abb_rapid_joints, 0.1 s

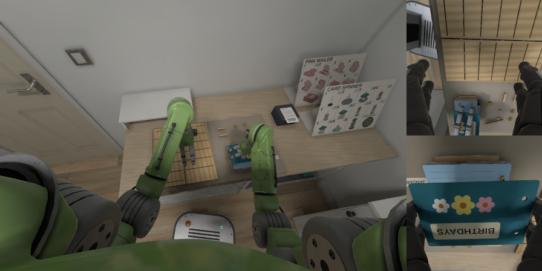R joints -4 -14 32 88 140 119 38, 470 -171 99, 16 2 -99, -26 97 -2, 126, tips 18 -80 142, 18 82 141, -18 82 141, -18 -81 142. L joints -14 -37 84 64 56 -143 -94, 416 111 210, 0 0 -100, 97 26 0, 126, tips 18 73 147, 18 -74 147, -18 -74 147, -18 74 147. Torso joints 804. Base. Camera 100 7 855, 51 5 -86, 10 -99 0
T_ROB_R: MoveAbsJ [-3.7,-14.0,31.9,88.1,139.9,119.3,38.1], vmax, fine, tool0;
T_ROB_R: g_MoveTo 126.1;
T_ROB_R: Set_thumb [18.5,-79.9,142.0];
T_ROB_R: Set_index [18.4,81.8,141.0];
T_ROB_R: Set_middle [-18.4,81.8,141.0];
T_ROB_R: Set_ring [-18.4,-81.0,141.7];
T_ROB_L: MoveAbsJ [-14.5,-37.2,84.2,63.8,56.4,-143.1,-94.2], vmax, fine, tool0;
T_ROB_L: g_MoveTo 126.1;
T_ROB_L: Set_thumb [18.5,73.3,147.0];
T_ROB_L: Set_index [18.4,-74.3,146.7];
T_ROB_L: Set_middle [-18.4,-73.9,146.9];
T_ROB_L: Set_ring [-18.4,73.9,147.1];
Set_torso [803.9];
Set_base [0.0,0.0,0.0];

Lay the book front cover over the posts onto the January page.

T_ROB_R: MoveAbsJ [-2.0,-9.1,30.9,79.7,137.2,123.7,34.1], vmax, fine, tool0;
T_ROB_R: Set_thumb [18.5,-57.3,148.9];
T_ROB_R: Set_index [18.4,45.1,150.7];
T_ROB_R: Set_middle [-18.4,44.4,150.6];
T_ROB_R: Set_ring [-18.4,-38.6,151.6];
T_ROB_L: MoveAbsJ [-14.6,-37.4,84.3,63.8,56.5,-143.3,-94.0], vmax, fine, tool0;
T_ROB_L: Set_thumb [18.5,73.7,147.0];
T_ROB_L: Set_index [18.4,-74.4,146.9];
T_ROB_L: Set_middle [-18.4,-74.0,147.1];
T_ROB_L: Set_ring [-18.4,73.9,147.3];
Set_base [0.1,0.2,0.0];
